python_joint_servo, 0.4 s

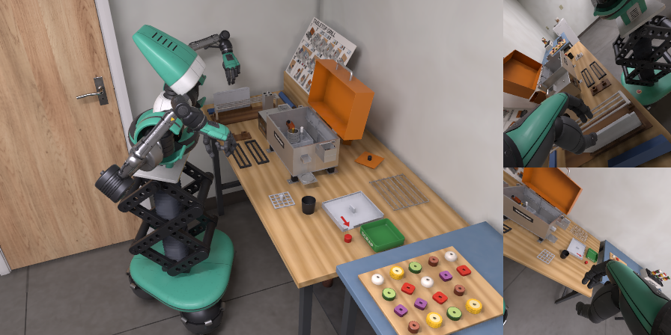R joints 99 106 -38 122 118 -95 7, 309 -366 399, 0 0 -100, 94 33 0, 34, tips 15 22 125, 24 71 125, 7 71 125, -10 40 66, -21 39 59. L joints 94 128 -80 89 131 -101 -96, 178 595 197, 0 -1 -100, -45 89 -1, 26, tips 15 -26 124, 23 -67 126, 6 -67 125, -10 -40 66, -22 -39 60. Torso joints 205. Base. Camera 596 -1640 1265, -12 81 -58, 99 12 -4
right.servo_j([1.725, 1.847, -0.657, 2.121, 2.056, -1.655, 0.124])
right.gripper.move(0.034)
right.move_thumb(0.015, 0.022, 0.125)
right.move_index(0.024, 0.071, 0.125)
right.move_middle(0.007, 0.071, 0.125)
right.move_ring(-0.010, 0.040, 0.066)
right.move_little(-0.021, 0.039, 0.059)
left.servo_j([1.643, 2.226, -1.403, 1.548, 2.285, -1.766, -1.679])
left.gripper.move(0.026)
left.move_thumb(0.015, -0.026, 0.124)
left.move_index(0.023, -0.067, 0.126)
left.move_middle(0.006, -0.067, 0.125)
left.move_ring(-0.010, -0.040, 0.066)
left.move_little(-0.022, -0.039, 0.060)
torso.move(0.205)
base.move(0.000, 0.000, 0.000)

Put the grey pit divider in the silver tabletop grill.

left.servo_j([1.641, 2.226, -1.424, 1.551, 2.269, -1.752, -1.697])
left.move_thumb(0.015, -0.026, 0.125)
left.move_ring(-0.010, -0.041, 0.066)
left.move_little(-0.021, -0.039, 0.060)
